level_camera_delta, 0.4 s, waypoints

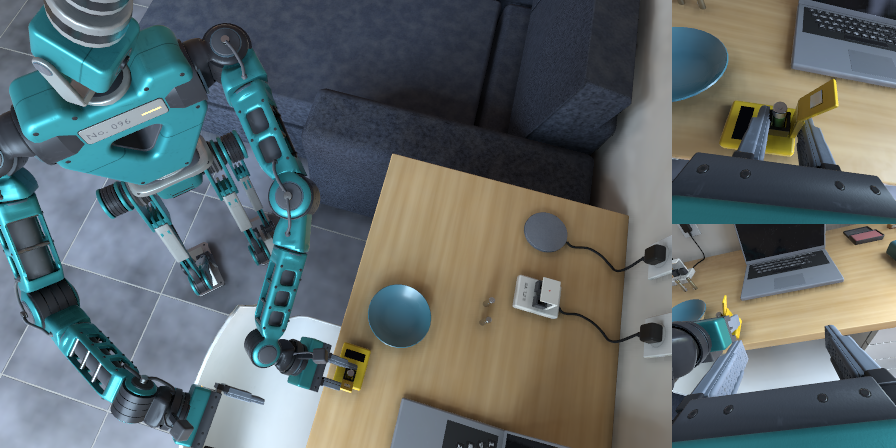R -166 910 -63, 85 46 -25, -28 0 -96, 94. L 22 1003 32, 78 57 -24, -29 1 -96, 35. Camera 1047, 0 93 35, 100 0 0

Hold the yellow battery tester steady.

R500500500 L500500500500500500519
